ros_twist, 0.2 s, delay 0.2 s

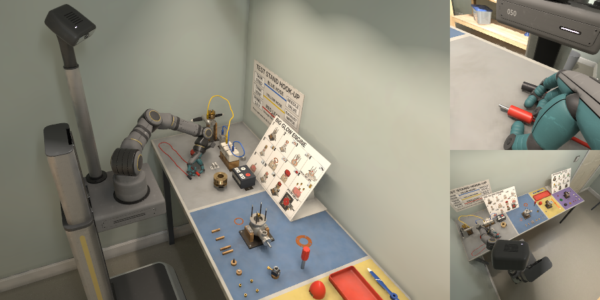R 394 119 -2, 7 -56 -83, -99 -13 0, 13, tips 14 21 90, 14 57 91, 5 36 62. Base. Camera -76 -1192 1108, 35 75 -57, 91 -41 2

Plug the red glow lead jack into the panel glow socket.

twist: {linear: {x: 0.000, y: 0.000, z: 0.000}, angular: {x: 0.00, y: 0.00, z: 0.00}}
gripper: {position: 0.005}
thumb: {thumb_x: 0.000, thumb_y: 0.000, thumb_z: 0.000}
index: {index_x: 0.004, index_y: -0.007, index_z: -0.001}
middle: {middle_x: 0.000, middle_y: 0.000, middle_z: 0.000}
cmd_vel: {linear: {x: 0.000, y: 0.000}, angular: {z: 0.00}}
